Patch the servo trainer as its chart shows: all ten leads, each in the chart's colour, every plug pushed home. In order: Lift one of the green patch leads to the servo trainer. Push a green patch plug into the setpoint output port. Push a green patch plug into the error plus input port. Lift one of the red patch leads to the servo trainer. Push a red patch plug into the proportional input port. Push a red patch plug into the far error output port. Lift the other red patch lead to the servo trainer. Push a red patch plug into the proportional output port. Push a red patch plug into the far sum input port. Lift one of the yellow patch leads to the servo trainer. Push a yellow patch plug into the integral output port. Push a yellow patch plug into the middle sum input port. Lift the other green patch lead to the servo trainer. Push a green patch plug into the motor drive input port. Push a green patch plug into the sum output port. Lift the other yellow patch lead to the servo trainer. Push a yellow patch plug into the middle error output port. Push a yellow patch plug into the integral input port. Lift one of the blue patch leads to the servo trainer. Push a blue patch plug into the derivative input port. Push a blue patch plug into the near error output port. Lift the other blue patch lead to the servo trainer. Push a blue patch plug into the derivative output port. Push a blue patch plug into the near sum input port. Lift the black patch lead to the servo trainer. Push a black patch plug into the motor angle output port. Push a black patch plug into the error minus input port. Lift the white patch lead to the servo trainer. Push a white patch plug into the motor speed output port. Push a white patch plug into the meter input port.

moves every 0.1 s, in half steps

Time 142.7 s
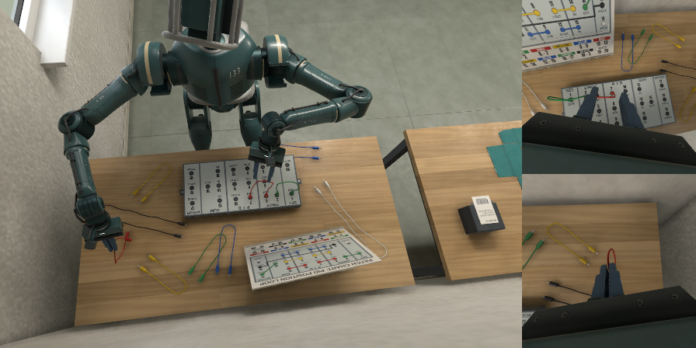C570 R383768279503588453405488471003e355729374 L511744334488586451403500524038e586707389

R508412556516470505500
R519412552516470505500
R525412549515470504500
R536416545516470502500
R544418541514470501500
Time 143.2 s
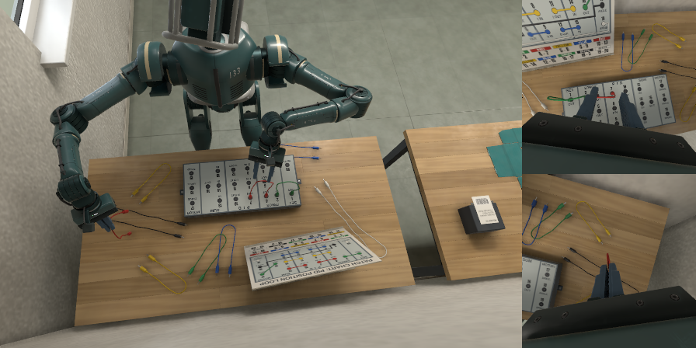C570 R390746292511594468417491444003e354721374 L511744334488586451403500524038e586707389

R555420537514468501500
R563424535513468500500
R575434534513468500500
R580442533513470500500e540466467
R587450534511470498500e540460470
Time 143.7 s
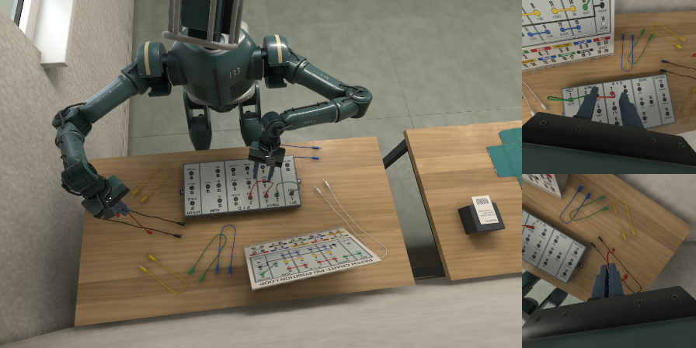C570 R407729301518597481435497424003e362713366 L511744334488586451403500524038e586707389

R592458534511468496500e537452478
R593468536511468496500e537456481
R595474537509470494500e542468477
R599482538509468492500e545470477
R602488537509468492500e547478478 L497500500
